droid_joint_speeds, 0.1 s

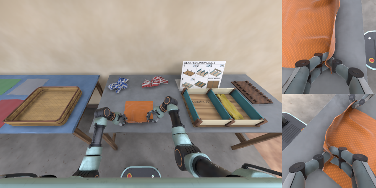R joints 19 -5 75 31 -100 -32, 487 -69 28, -13 57 -81, 81 53 24, 0, tips 0 -6 141, 12 8 144, -12 8 145. L joints 1 -1 99 26 -87 -1, 473 126 25, 21 -45 -87, -97 0 -23, 0, tips 0 4 146, 12 -4 147, -12 -4 148. Torso joints 752. Base. Head 0 48. Camera 130 0 733, 67 0 -74, 0 -100 0

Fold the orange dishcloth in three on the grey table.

[-0.06, 0.05, 0.10, 0.05, -0.04, 0.01, 1.00, 0.000, 0.000, 0.000, 0.000, 0.000, 0.000, 0.000, 0.000, 0.000, -0.03, 0.02, 0.02, 0.02, 0.01, 0.00, 1.00, 0.000, 0.000, 0.000, 0.000, 0.000, 0.000, 0.000, 0.000, 0.000, 0.000, 0.000, 0.000, 0.00, 0.00, 0.00]
